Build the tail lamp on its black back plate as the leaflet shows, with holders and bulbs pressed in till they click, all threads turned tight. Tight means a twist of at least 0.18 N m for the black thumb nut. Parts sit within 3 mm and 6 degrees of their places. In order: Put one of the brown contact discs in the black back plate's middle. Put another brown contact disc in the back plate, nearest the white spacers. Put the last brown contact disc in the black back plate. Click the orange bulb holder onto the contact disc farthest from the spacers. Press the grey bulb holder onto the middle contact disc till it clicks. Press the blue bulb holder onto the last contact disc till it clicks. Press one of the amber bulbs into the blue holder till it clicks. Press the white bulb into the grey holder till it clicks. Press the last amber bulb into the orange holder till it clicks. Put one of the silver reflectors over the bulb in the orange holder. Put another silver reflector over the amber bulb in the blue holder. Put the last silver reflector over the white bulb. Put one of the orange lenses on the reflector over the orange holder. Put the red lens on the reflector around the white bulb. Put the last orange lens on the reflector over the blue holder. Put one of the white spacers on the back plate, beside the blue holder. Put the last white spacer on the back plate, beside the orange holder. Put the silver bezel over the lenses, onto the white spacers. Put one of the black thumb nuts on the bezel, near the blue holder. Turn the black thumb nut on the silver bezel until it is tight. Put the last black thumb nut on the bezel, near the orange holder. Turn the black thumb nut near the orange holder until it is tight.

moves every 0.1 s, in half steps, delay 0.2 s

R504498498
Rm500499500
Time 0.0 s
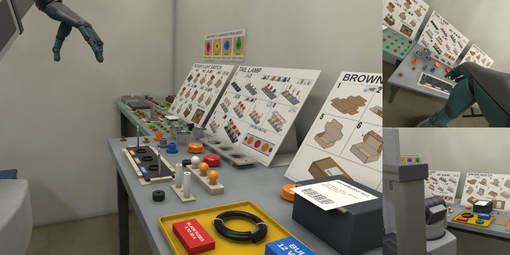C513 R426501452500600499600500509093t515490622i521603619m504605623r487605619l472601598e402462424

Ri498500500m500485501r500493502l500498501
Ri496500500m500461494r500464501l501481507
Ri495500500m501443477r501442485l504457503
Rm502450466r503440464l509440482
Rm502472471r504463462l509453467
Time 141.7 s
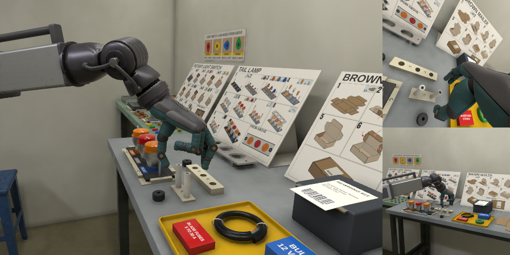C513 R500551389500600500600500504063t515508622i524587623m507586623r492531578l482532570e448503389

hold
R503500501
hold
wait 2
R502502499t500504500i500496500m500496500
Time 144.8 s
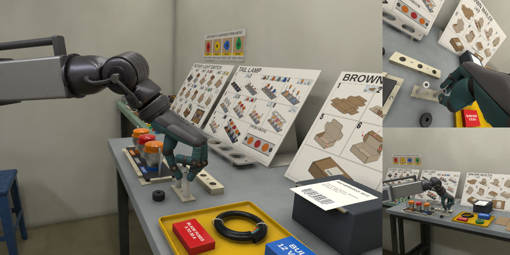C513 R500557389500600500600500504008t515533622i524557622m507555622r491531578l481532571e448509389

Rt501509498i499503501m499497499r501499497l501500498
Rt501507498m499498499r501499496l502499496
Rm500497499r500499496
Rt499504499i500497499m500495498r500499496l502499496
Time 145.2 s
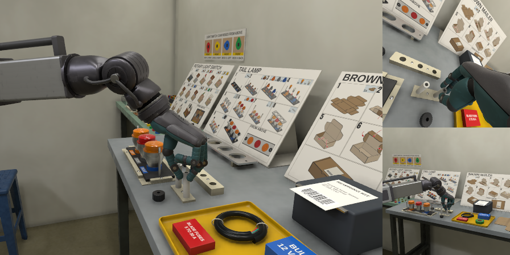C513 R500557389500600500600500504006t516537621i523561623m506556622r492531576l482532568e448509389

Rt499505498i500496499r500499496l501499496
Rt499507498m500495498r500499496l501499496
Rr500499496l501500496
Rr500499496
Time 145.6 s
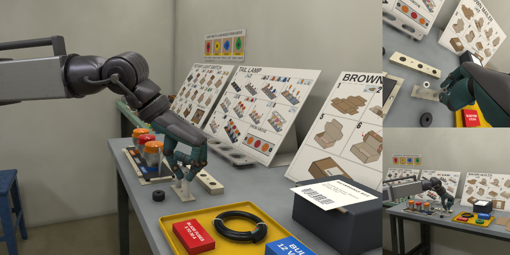C513 R500557389500600500600500504005t516537621i524560622m506554622r492529572l483530563e448509389

R500492500m499495498r500499496l501500498
R500480500t500508497i499497499r500499496l500500498
R499464503i499496499r500499496
R494448510500498500500t500508497i499495499l500501498
R482442525500494500500r500500497
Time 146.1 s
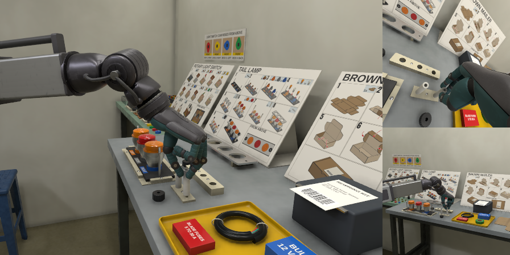C513 R500554389500600500600500504004t515538621i523561622m506553622r492528568l483530559e448505390

R469442544501490502500i499494499
R459446560501486502500t500509496i499493498m500497498r500501498
R454454567500484500500t501510496
R457468564500484500500t501511496i499493498m500496498r500501498
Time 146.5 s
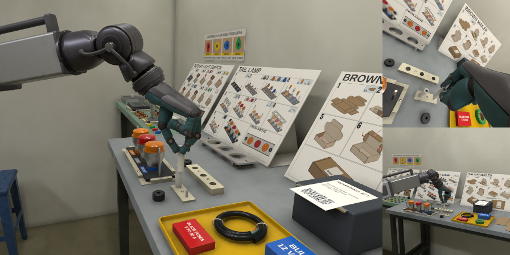C513 R495541396500600500600500509003t515538621i523560622m506552621r492528565l483531557e442494396

R464484555501486502500t501510497m500496499
R476500540503492501500i499492498m500497499
R490512519503496501500
R498514505
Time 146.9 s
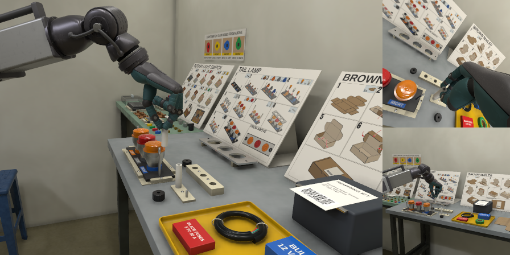C513 R486535409500600499598500520001t515539621i524561622m506550621r492529564l483531557e435491404

Ri498490497m500499500
Rt501508498i498491498m500500501
Rt501506498i498493498m500502501
hold
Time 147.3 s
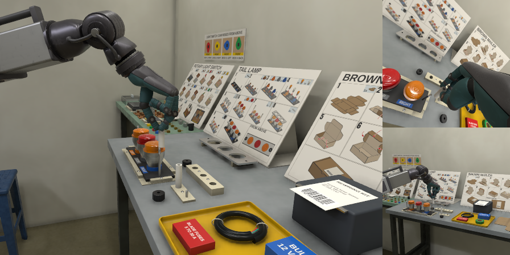C513 R485537411500600500598500521001t514539621i524560622m506549621r492529564l483531557e434493404

Rm500501500
R500500500
R497500504505500502500
R497500506508500502500
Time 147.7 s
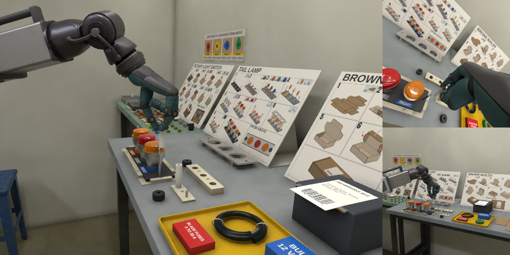C513 R485537411500600500598500521001t514539621i524560622m506550621r492529564l483531557e434493404

R497502506508500502500
R497502506507500501500
R499504503505500502500m500502501
R500508500
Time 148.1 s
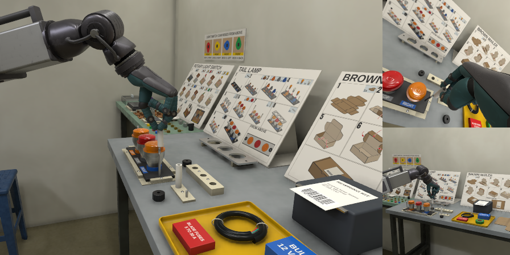C513 R484537412499600506598500521001t514539621i524560622m506550621r492529564l483531557e434493403

R500510500
R500510500
R502508499
hold
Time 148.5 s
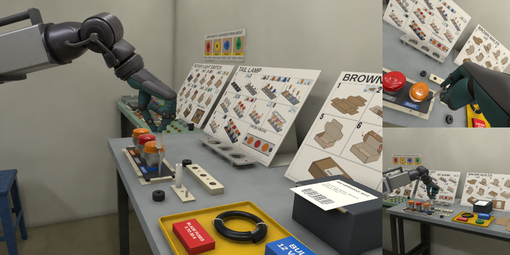C513 R483539413498600507598500521001t514539621i524560622m506550621r492529564l483531557e434495403

hold
hold
R502510499
R502520499
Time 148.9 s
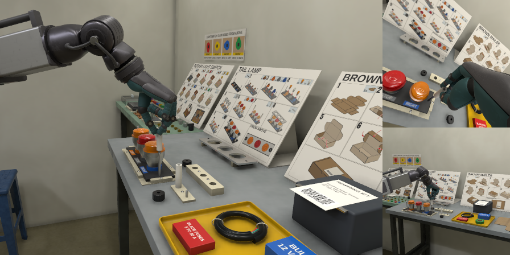C513 R484540413498600507598500521001t514539621i524560622m506550621r492529564l483531557e434495403

R501526497
R501532497
R502534499
R502534499
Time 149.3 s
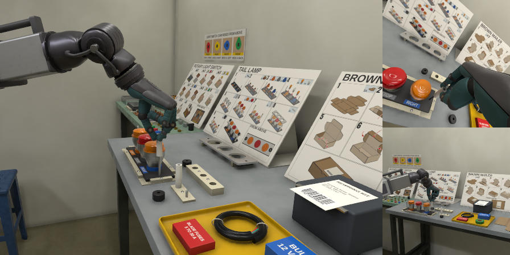C513 R484545413498600508598500521001t514539621i524560622m506550621r492529564l483531557e434500403

R502532499t503507497i498492498
R502528499
R502526499
R502522499
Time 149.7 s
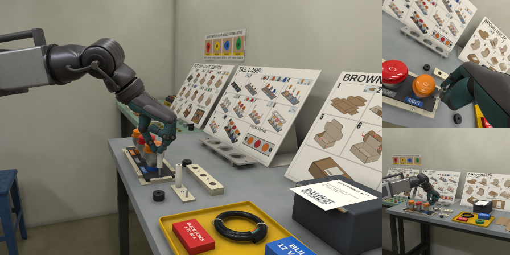C513 R484552413498600507598501521002t515539621i523560622m506550621r492529564l483531557e434505403

R500514500
R500510500
hold
hold
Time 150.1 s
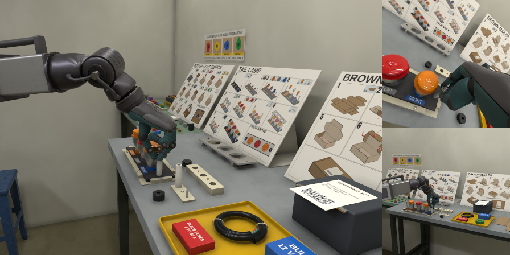C513 R484556413498600507598500521002t515538621i523560622m506550621r492529564l483531557e434508403

hold
R502500499t501505498i499494498
Rt500502499i500498499m500501500r500500499
R502498499t500499500i500499500r500500499
Ri499500500r499500500
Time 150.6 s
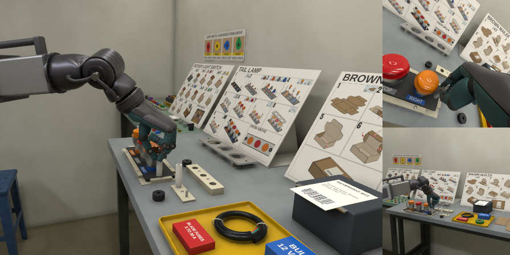C513 R484556413498600507598500521002t515538621i523561622m506550621r493529564l483531557e434508403

R502498499t500499500i499500500m500502500r499500500
R500494500t500499500i500501500r500500499
R500484500t500497500i500503500m500505501r500500499
R502474499t500493500i501510500m500512501r500500503l500500503
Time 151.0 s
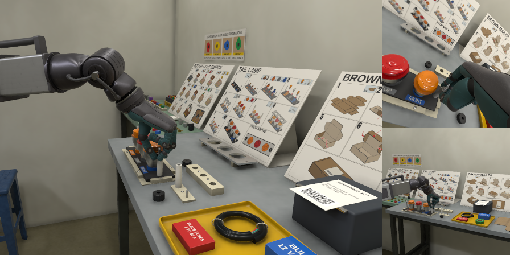C513 R484555413498600507598500521005t515537621i523563623m506551620r492529564l483531557e434508403

R502462499t500490501i500510500m500519502r500499505l500500505
R504458495t500490501i500508500r499502509l500501510
R514472484497500499500i500503500m501509501r499502507l500501506
R530492471495500498500i500499500r499501504
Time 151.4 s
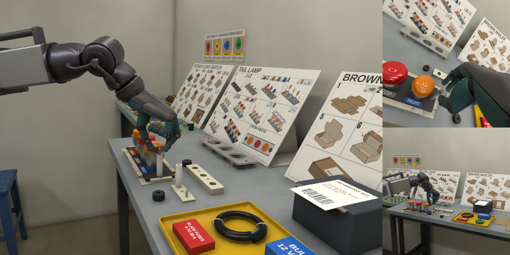C513 R484547412498600507598500521028t515527622i523573623m506569622r492528570l483531562e434501402

R543512457492500498500r500501503l500501502
R549524451492500498500r500501503l500501502
R538522462495500498500r500501503l500501505
R523514474495500498500
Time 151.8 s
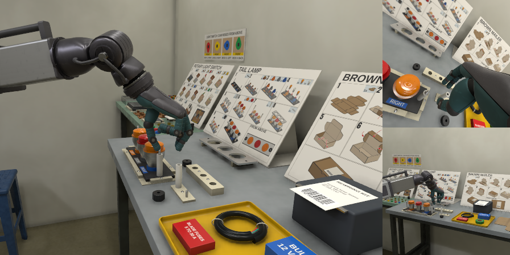C513 R492549404499600502598500521033t514524622i523572623m507571623r492531576l482532566e442502397

R510508488l500500502
Rl500500501
R502500499l500500501
hold
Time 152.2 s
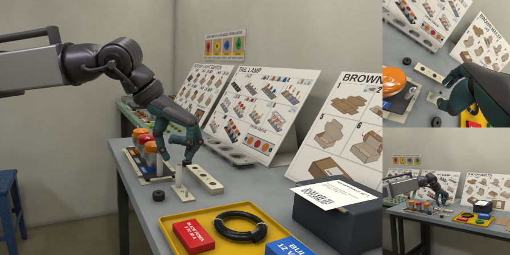C513 R495551400500600500598500521033t514524622i523572623m507572623r491531578l482532570e444504395

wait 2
R500508500t501504500i501496500m500497500
R502518499t501506500i501495500m500495500
R502524499i500495500m500495500
R502524499t500505500i500495500m500495500
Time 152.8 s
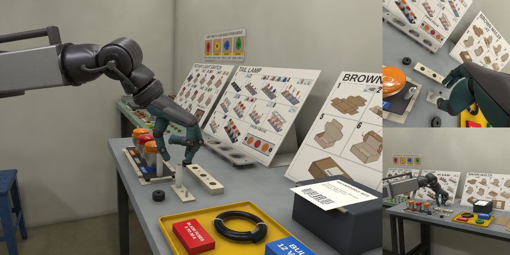C513 R495552400500600500598500521029t515526622i524570623m507570623r491531578l482532570e444505395

R502520499t500505500i500495500m500495500
R502512499i500494499m500495500
Rt500505500i500495499m500495500
Rt500504500i500496499m500495500
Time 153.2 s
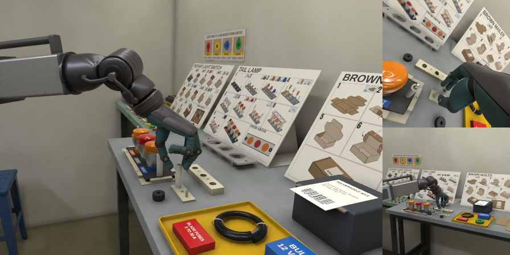C513 R496557400500600500598500521016t515532622i524563623m507563623r491531578l482532570e445509395

Rt500504500i500499500m500495500
Rm500495500
Rt500500499m500500499
Ri500497499m500501499
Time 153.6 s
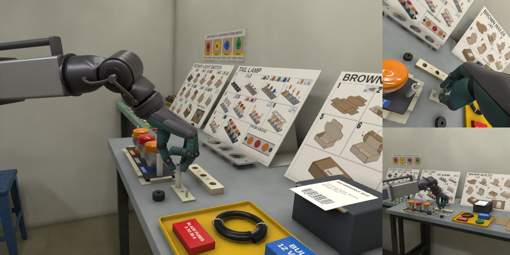C513 R496557400500600500598500521008t515536623i524560622m507558623r491531578l482532570e445509395

R500502500i500495499
Ri500501500
R502502499t500507498i499500500m500498499r500500499
Rt501509497i499499500m499496499r500499496l501499497
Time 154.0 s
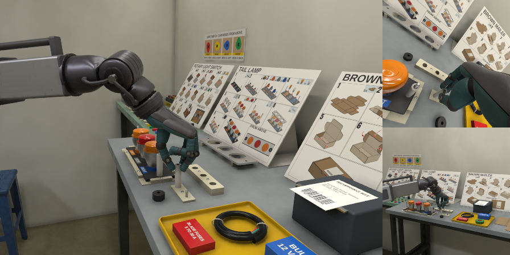C513 R495557400500600500598500521008t515535622i524558622m507559622r491531578l482532570e444509395

Rt500507498i499497499l501499496
Ri499496499r500499496l502499496
R500498500t501507498i499495499m500496498r500499496l502500496
R500486500t501508497r500499496l501500496
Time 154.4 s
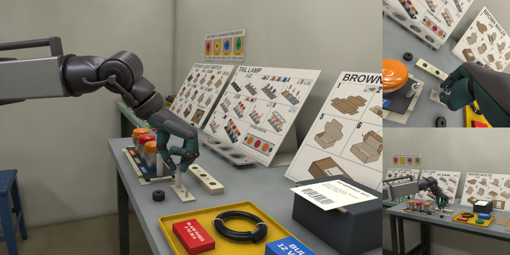C513 R496557400500600500598500521006t515538621i524559622m506558623r492530575l483531567e445509395

R501472502m500496498r500499496l501499496
R500462509t501509497i499495499r500499496l500499496
R500458521500496500500m500495499r500499496l500500496
R497456545500490500500r500499496
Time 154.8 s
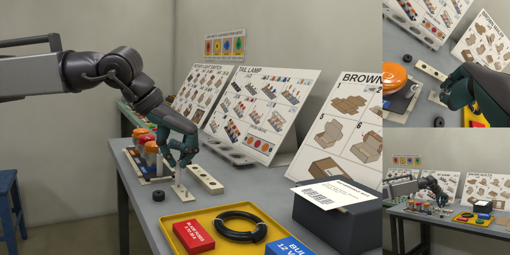C513 R495553401500600500598500521005t515538621i523558622m506557622r492529571l484531561e444504396

R492458570501486502500t501510497m500495498r500499496l500501498
R484460585500484500500r500500496
R475464590500482500500t501511496i499495499
R468468589501480502500t501513495m500494497
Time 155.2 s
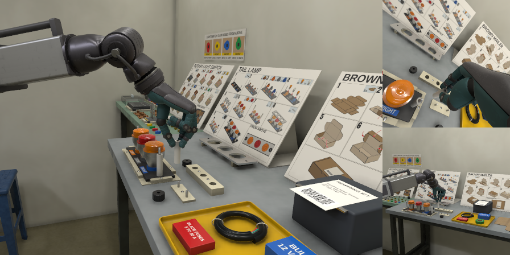C513 R494543412500600500596500529005t515537622i523558622m506557623r492528567l483531558e443496406

R463472588503480501500r500501498
R459474585502480499500
R454476583500480500500r500501498
R449480584501480502500
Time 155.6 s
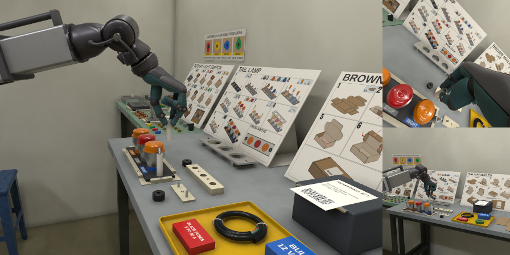C513 R486536432501600500590500543004t515538622i523558622m507557622r492529565l483531557e437491419

R448484582501478502500
R447488580503478501500
R447494580503480501500
R453508574501482502500
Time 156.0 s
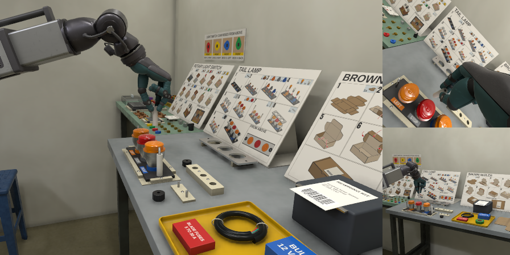C513 R474532451501600499583500556004t515538622i523558622m507557622r492529564l483531557e428488431

R461522564501484502500
R478528539
R492528515503496501500
R500518500
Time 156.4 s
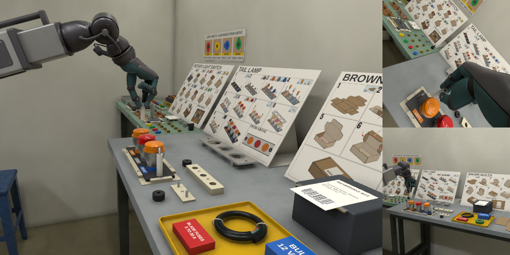C513 R464534466500600499575500566004t515538622i523558622m507557622r492529564l483531557e422491440

hold
hold
R502500499
hold
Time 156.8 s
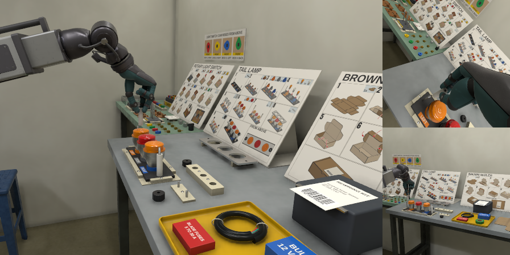C513 R464538467500600500574500567004t515538622i523558622m507557622r492529564l483531557e422493440

hold
hold
R503500496
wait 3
R499500498
R494500501
R490500503
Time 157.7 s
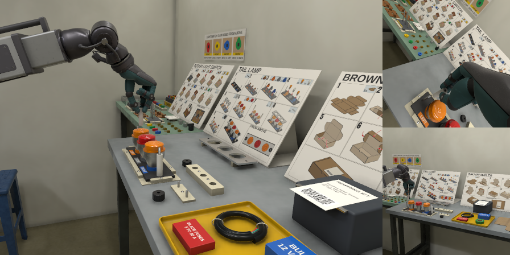C513 R464538467500600500574500567004t515538622i523558622m507557622r492529564l483531557e422494440

R492500502
R494500501
R496504502
R500508500
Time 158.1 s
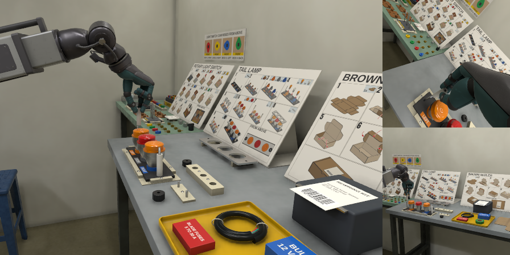C513 R462538467500600500574500567004t515538622i523558622m507557622r492529564l483531557e420494440

R502510499
R502510499
R502508499
hold
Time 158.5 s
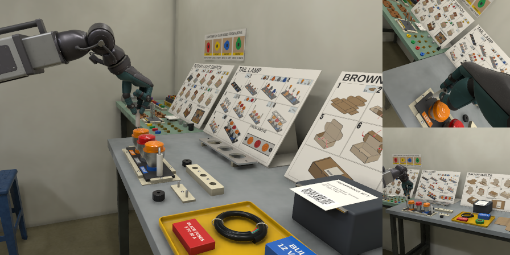C513 R462539468500600500574500567004t515538622i523558622m507557622r492529564l483531557e420495441

hold
hold
R501508497
R501518497
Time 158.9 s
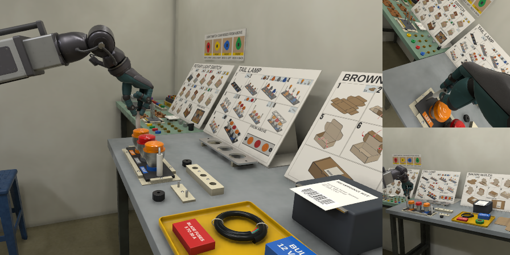C513 R462540468500600500574500567004t515538622i523558622m507557622r492529564l483531557e420496441

R501526497
R500532500
R500534500
R502534499
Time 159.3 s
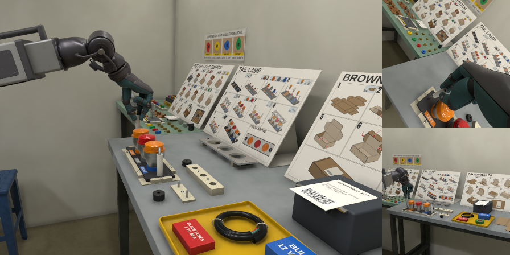C513 R461545468500600501574500567004t515538622i523558622m507557622r492529564l483531557e419500441

R502530499
R502528499
R501526497
R501522497
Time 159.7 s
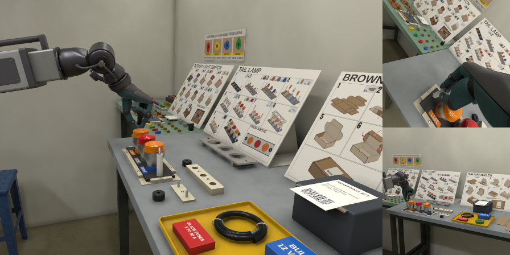C513 R461552468500600500574500567004t515538622i523558622m507557622r492529564l483531557e419506441

R502514499
R502508499
R502504499
hold
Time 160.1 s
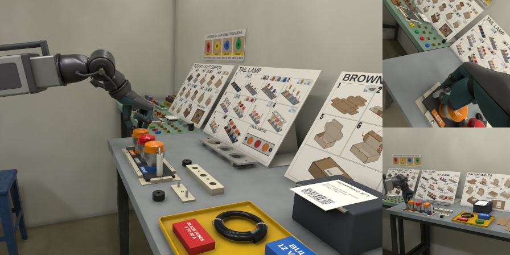C513 R461556468500600501574500567004t515538622i523558622m507557622r492529564l483531557e419509440

hold
Rt501506498i500498500m499497499r500500499
R501500497t500499500i500501500m500500501r500500499
R501498497m500501500r499500500
R502498499r499500500
R502498499t500499500i500501500m500501499r500500499
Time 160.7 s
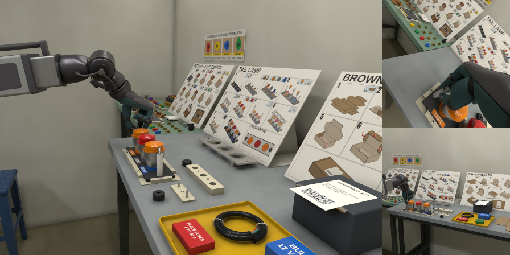C513 R461556467500600501574500567007t515536622i524559622m506558623r492529564l483531557e419508440

R502494499m500501500r500500499
R502482499t500495500i500505501m500505500r500500501l500500501
R502470499t500492500i500509501m500510500r500500505l499501504
R504456498t500490500i500511500m500511500r500499506l500500506
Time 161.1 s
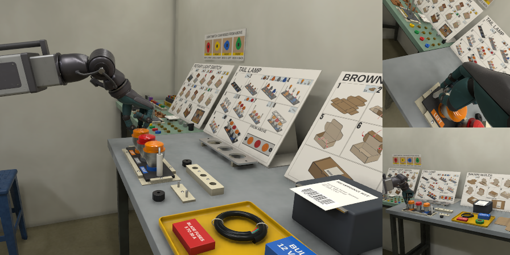C513 R461554468500600500574500567011t515534622i524561623m506560623r492529565l483531557e419507441

R514448497500502500500t500489500i500511500m500511500r499501508l500500509
R543462495500506500500t500489500i500510499m500510500r499502508l500501507
R571482494500510500500t500488500i500510499m500511500
R591500492500514500500t500488500i500511500m500511500l500501502
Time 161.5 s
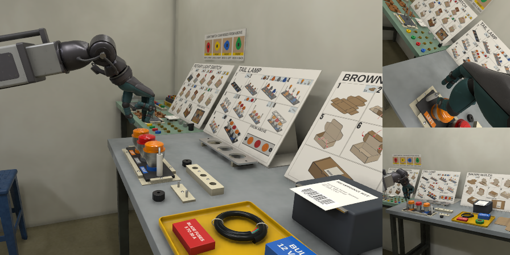C513 R466544467500600500576499565038t515522622i524574623m507574623r491530574l482532566e423499441

R599512490500514500500t500488500i500511500m500511500r500501502l500500504
R601522490500514500500t500489500i500511499m500511500r500501501
R601526490499516498500t500489500i500510498m500511500
R600528492499516498500t501491500i500509498m500509500
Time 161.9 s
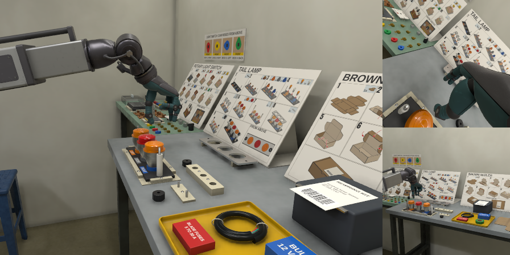C513 R486546466499600500582501557066t514507622i524589623m507588623r491531578l482532570e442500442

R599530490501516497500i500505499
R599534490501516497500t500497500
R597534491499514498500
R596534492499514498500
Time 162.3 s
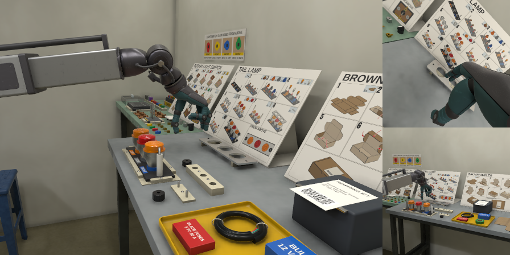C513 R508553464500600500588500547084t515498622i524597621m507597623r491532579l482532570e461505443

R588532492501514497500
R564524493501510497500
R541516496499506498500
R520508499
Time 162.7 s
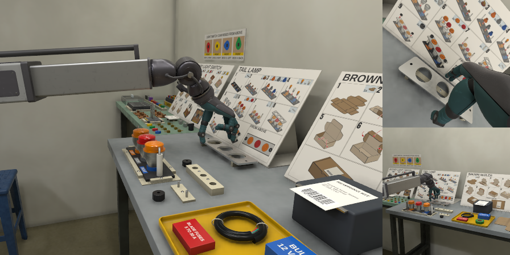C513 R526560463500600500592500539084t515498622i524597621m507597623r491532579l482532570e478510445

hold
hold
hold
hold
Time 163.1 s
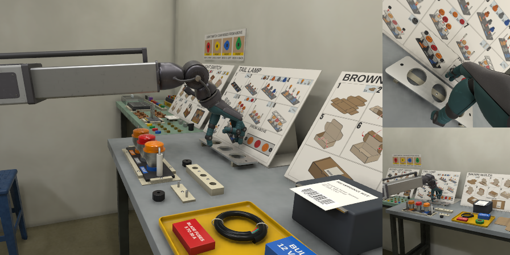C513 R529561463500600499593500538084t515498622i524597621m507597623r491532579l482532570e480511445

R502506499t500503500i500498501m500496500
R503514501t500504500i500496501m500495500
R503520501t500504500i500496501m500495500
R503522501t500504500i500495501m500495500
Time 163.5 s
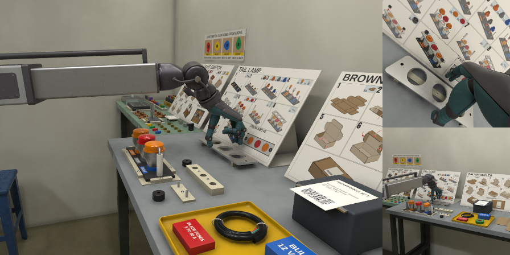C513 R529562464500600499593500538079t515500622i524595622m507594623r491532579l482532570e480512445

R502518499t500504500i500495501m500495500
R502510499t500504500i500496501m500495500
Rt500503500i500495500m500495500
Rt500503500m500495500
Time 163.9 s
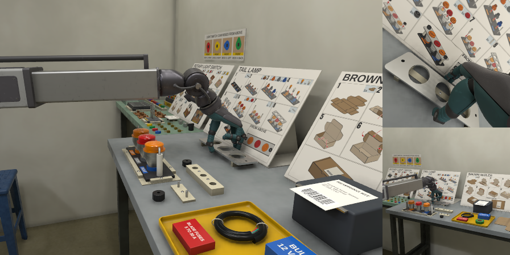C513 R529566464500600499593500538069t515505622i524589623m507588623r491532579l482532570e480516446

Rt500503500i500496500m499500500
Rt500499500i500494500m500502500
Rt500501500i500498500m500499500
Rt500509499i500495500m500494499r500499498l501500499
Rt501518498i499492500m500490499r500499496l501499496
